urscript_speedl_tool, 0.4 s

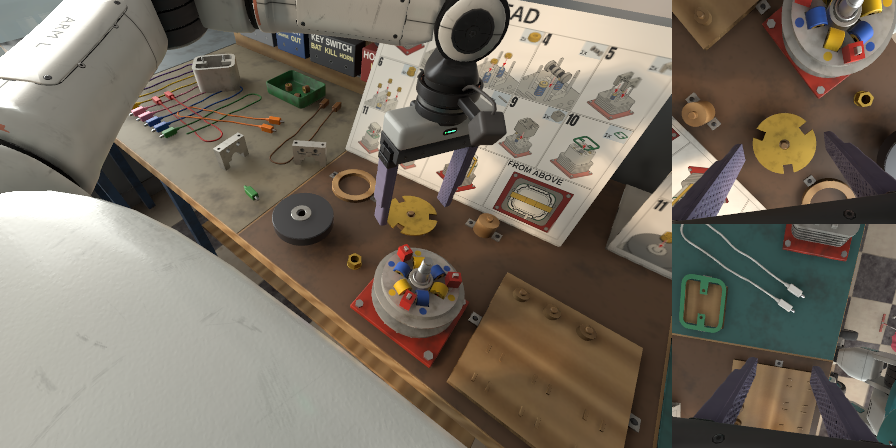R 353 261 20, 0 100 0, -62 0 -79, 70. L 125 359 333, 0 100 0, -94 0 -35, 104. Base. Camera 1253, 0 77 64, 100 0 0

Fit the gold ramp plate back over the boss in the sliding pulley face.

speedl(in_tool([0.000, 0.000, 0.000, 0.00, 0.00, 0.00]), a=5) # right
rq_move(116) # right
speedl(in_tool([-0.001, -0.001, 0.034, 0.00, 0.00, 0.00]), a=5) # left
rq_move(48) # left
set_base([0.000, 0.000, 0.000])
